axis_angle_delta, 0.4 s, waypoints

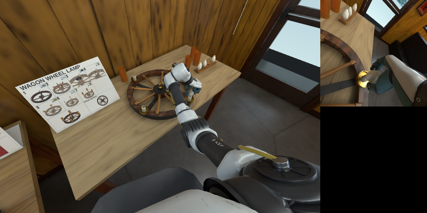R 548 -410 911, -3 0 -100, 5 -100 0, 37, tips 15 20 124, 24 71 125, 6 72 126, -10 42 56, -22 41 51. Base. Camera 68 -29 1503, 58 -21 -78, -34 -94 0

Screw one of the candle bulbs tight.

position: 0.1 0.0 0.0; rotation: 0.03 0.00 1.00 52.4; gripper: 3.7; thumb: 0.0 0.1 0.0; index: 0.0 0.1 0.0; middle: 0.0 0.2 0.0; ring: 0.0 -0.1 0.8; little: 0.1 -0.2 0.7
base: 0.0 0.0 0.0
